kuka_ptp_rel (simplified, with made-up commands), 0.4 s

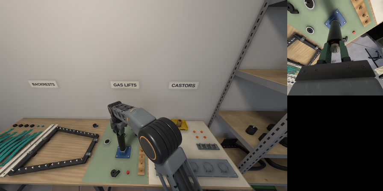R joints -40 33 78 0 69 72, 467 335 247, 1 0 -100, -53 -85 0, 26. Torso joints 512. Base. Camera 31 169 766, 87 2 -49, 2 -100 0

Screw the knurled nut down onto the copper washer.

PTP_REL {A1 0.02, A2 0.02, A3 0.01, A4 0.01, A5 0.12, A6 47.92}
GRIP(0.0)
